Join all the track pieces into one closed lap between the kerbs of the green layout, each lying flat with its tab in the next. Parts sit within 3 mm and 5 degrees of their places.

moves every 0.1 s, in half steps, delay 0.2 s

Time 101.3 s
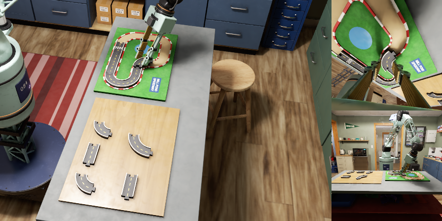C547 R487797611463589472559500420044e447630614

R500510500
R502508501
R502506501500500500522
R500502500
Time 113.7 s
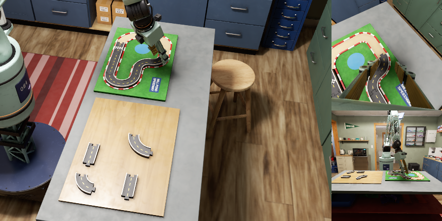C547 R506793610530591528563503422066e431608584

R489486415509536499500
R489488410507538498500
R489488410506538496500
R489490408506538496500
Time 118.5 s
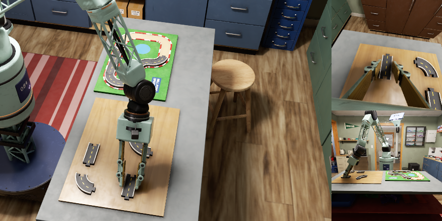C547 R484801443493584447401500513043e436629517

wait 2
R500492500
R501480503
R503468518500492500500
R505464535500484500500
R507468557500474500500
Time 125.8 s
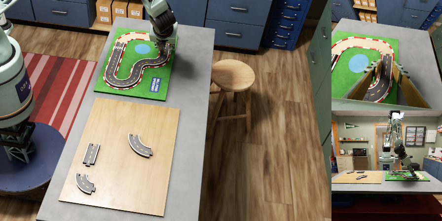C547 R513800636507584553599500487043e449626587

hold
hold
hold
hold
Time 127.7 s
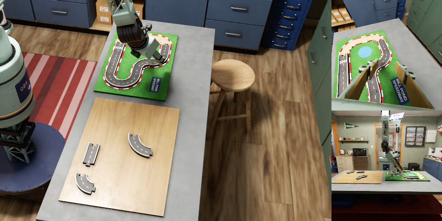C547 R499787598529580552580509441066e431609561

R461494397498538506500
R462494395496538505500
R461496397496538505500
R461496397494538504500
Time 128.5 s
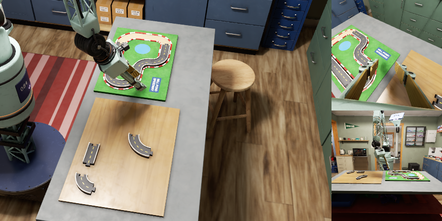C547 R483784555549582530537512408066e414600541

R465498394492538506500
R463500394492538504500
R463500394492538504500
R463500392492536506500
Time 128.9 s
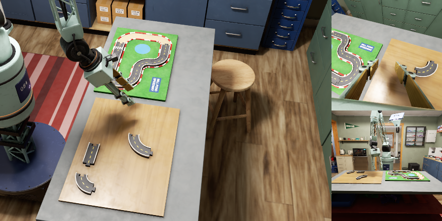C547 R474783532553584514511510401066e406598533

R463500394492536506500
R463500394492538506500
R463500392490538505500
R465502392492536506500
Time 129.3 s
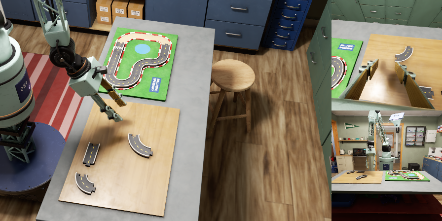C547 R466784510552585499485508401066e400597526

R463504392492536504500
R463504392492536504500
R463504392492536504500
R463506392492536504500
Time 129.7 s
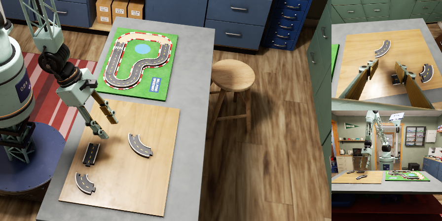C547 R458784488548586484461505408066e395597520

R463510392495536503500
R465512394495536503500
R466514397493534502500
R468520402493532502500
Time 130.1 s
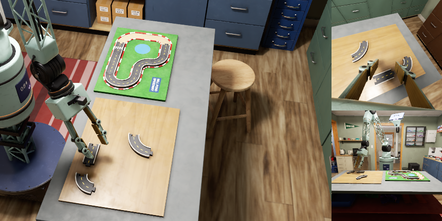C547 R449786466541586471439503420066e392599512

R473528420496526501500
R483532442496520501500
R493530468
R499526489
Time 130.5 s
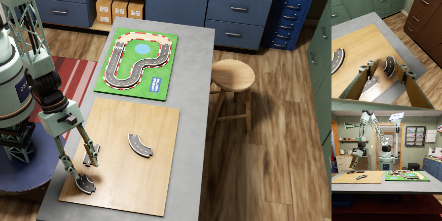C547 R442790447534586463424502435066e391604503

R503516499
R504508501
hold
hold
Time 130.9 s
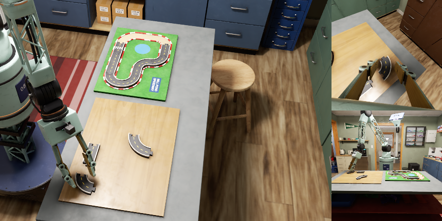C547 R440795443532586460421501439066e395608498

hold
R500508500
R500518500500502500500
R500524500
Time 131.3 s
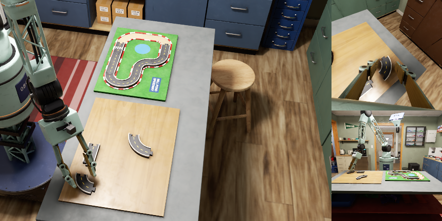C547 R441796443532586459421500439066e395609498

R500522500498500499471
R498518499
R500512500500500500500
R500504500
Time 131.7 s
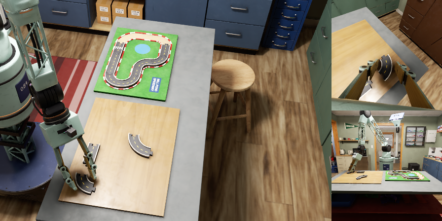C547 R441800443532585459421500439061e398612496

hold
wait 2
R500500500500500500490
hold
hold
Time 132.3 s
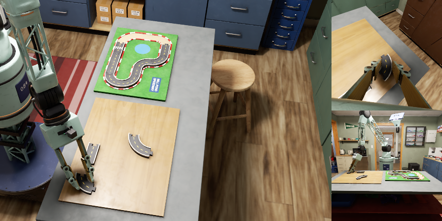C547 R441801443531586459421500439044e399613495

R500490500
R501478503
R506468521500492500500
R513466540500484500500
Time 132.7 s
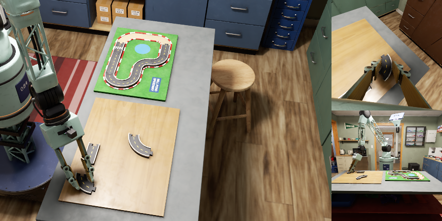C547 R441801443531585459421500439044e399613495

R522470564500474500500
R529476581502466501500
R532482590503460499500
R531484594503460499500
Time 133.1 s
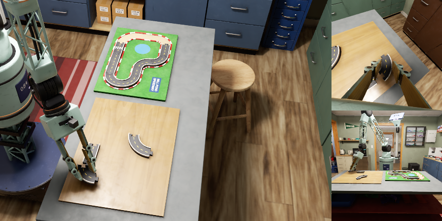C547 R443794450535585462427499431044e396607502

R532486596503458497500
R534488597504458499500
R533490594504458499500
R534492597504458499500
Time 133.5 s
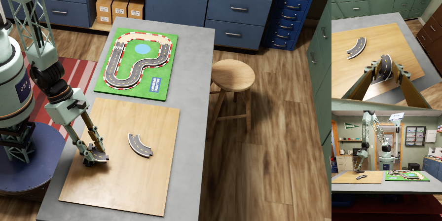C547 R450790469544585472449498414044e396602509

R532492596505458497500
R532492596505458497500
R532494596505458497500
R532496596504458499500
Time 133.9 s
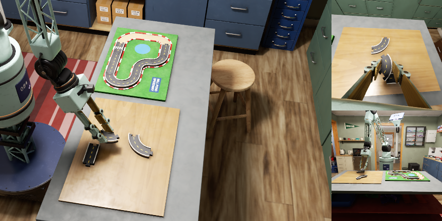C547 R457788489549586486475498403044e397600516

R530496596503458499500
R531496594503458499500
R532496596504458499500
R532496596504458499500
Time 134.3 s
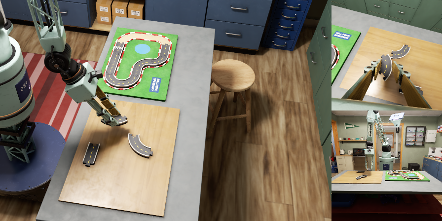C547 R463787509551586500504498400044e400598523

R531496594504458499500
R531498594504460499500
R530498596504460499500
R532498596503458497500
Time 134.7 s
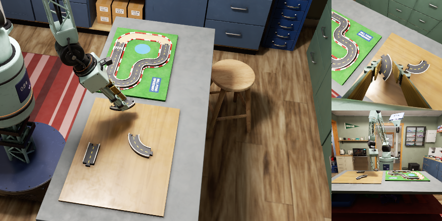C547 R470785529548586515532499405044e405598531

R533498594503458499500
R533498594504460499500
R532498596504460499500
R531498594504460499500
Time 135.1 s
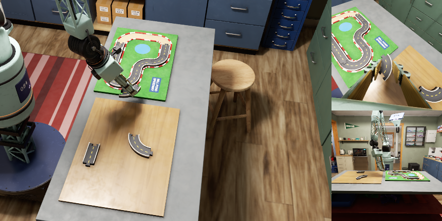C547 R476785549542586529558499419044e410599539

R531498594503460499500
R531498594503460499500
R532498596503460499500
R533500594504460499500
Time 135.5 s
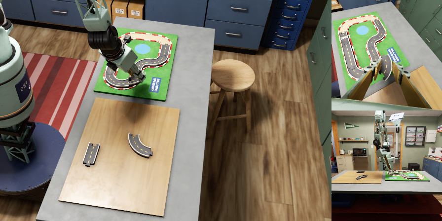C547 R483785569531586540579500438044e417601548

R531500594504460499500
R531500594503460499500
R530500596503462497500
R533502594503462499500
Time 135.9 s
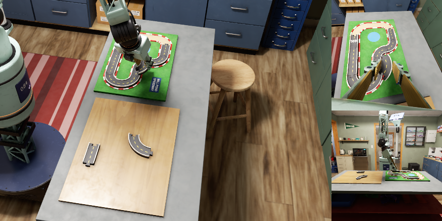C547 R489784588518586547593501464044e425605558

R533502593504462499500
R533504594504462499500
R531504594503462497500
R531502594503462497500
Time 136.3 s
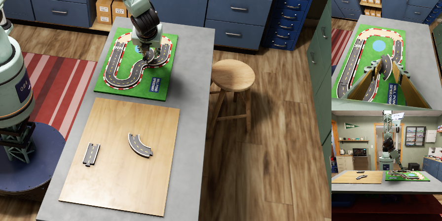C547 R496785608503586550600501492044e433610570

R531504594503462497500
R531508592503462499500
R531508594504462499500
R531510594504464499500
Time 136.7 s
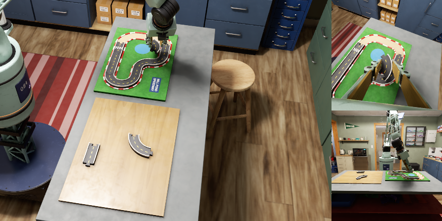C547 R502785628489586549598501521044e441618583

R530514591503464499500
R529518587503466497500
R524526571503472497500
R517532552505480497500
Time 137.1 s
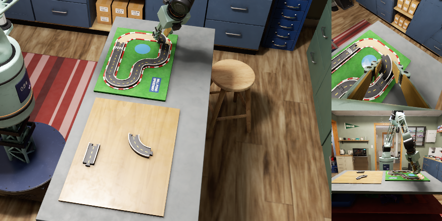C547 R509788647474586544588502548044e450629598

R508532528
R503526509503500499500
R500516500
R501508498
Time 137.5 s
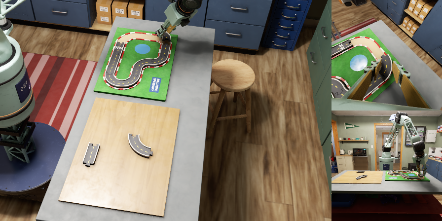C547 R513794659467586540579501562044e456640607

R501504498
hold
R500502500
hold
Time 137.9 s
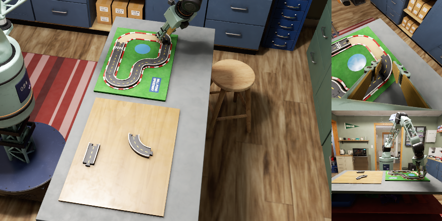C547 R513796659468586541579500561044e457641607

hold
R501500498
R499502497
R499504497
R499504497
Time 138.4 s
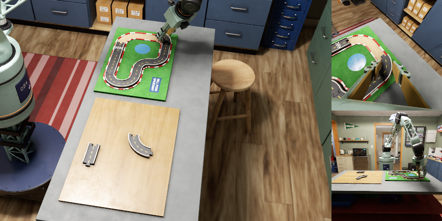C547 R513796659468586541579500561044e457641607

hold
R501504496
R501506498
R501510498
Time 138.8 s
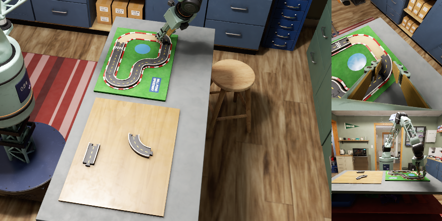C547 R513797658468586541579500561044e457641606

R498510499
R500510500
R500508500
R500508500
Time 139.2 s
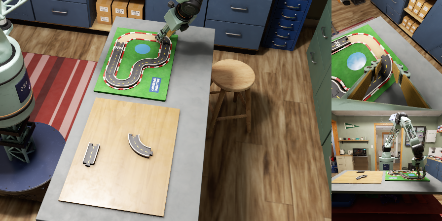C547 R512799658468586541579500561044e458642606

R500506500500502500522
hold
hold
hold
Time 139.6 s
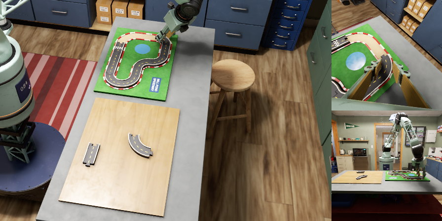C547 R513800658469586541580500560044e459643606

hold
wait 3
R500492500
R499480497
R494466486501502498500
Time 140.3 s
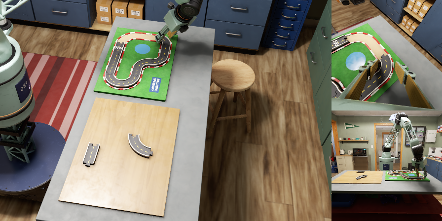C547 R513801658469586541580500560066e459643606

R488460467503506497500
R477460440504512495500
R470468417504518495500
R463476404502520492500
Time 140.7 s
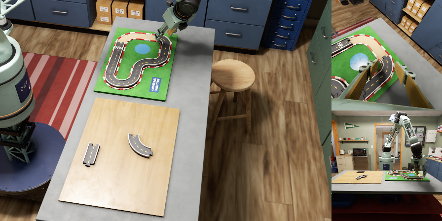C547 R511795655471586542581499559066e455637604

R463480400501520490500
R461482397499520489500
R463484398497520489500
R463488398493520489500
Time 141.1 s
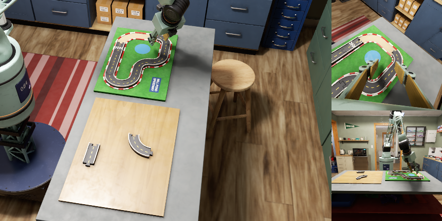C547 R504789636483586548588491546066e446623589

R461490397491518489500
R461490397488518490500
R461492397487518489500
R463494400484518491500
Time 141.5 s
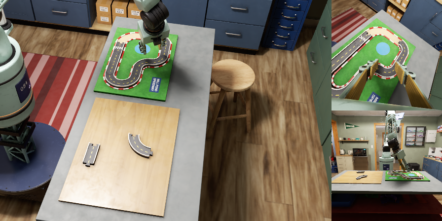C547 R496786614500588548593483532066e435612575

R463496398482518490500
R463496398480516491500
R461496397477516493500
R461496397477516495500
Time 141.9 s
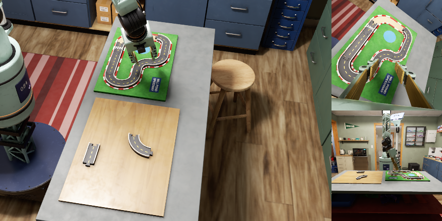C547 R488785592514590540595476520066e424603565

R461498397474516496500
R462500395474514496500
R463500398473514498500
R462502395473514500500
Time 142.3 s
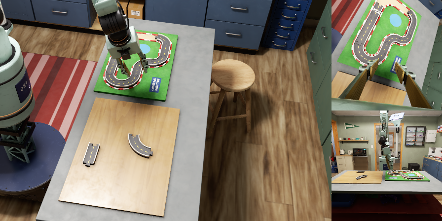C547 R480783570524594525595472512066e413596559

R464502396470514501500
R462506395470512503500
R462506395472512504500
R461508397471512505500
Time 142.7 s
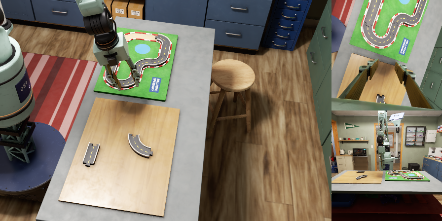C547 R472783548527596507596472507066e406592555

R460510397470514507500
R461512399472512510500
R460512397471512512500
R460512395472514514500
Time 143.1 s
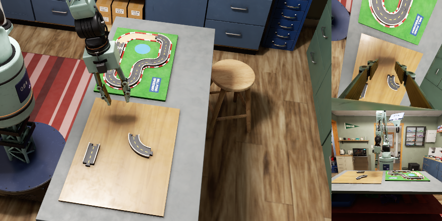C547 R464783526525596488597475504066e403591551

R462510395472514516500
R464512396473514519500
R465512399475514519500
R467516399477514518500
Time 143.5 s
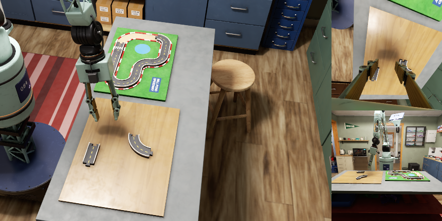C547 R454785504515594470599484499066e405594545

R470522404478514516500
R478528424481510515500
R487532448484508510500
R496532473490504505500
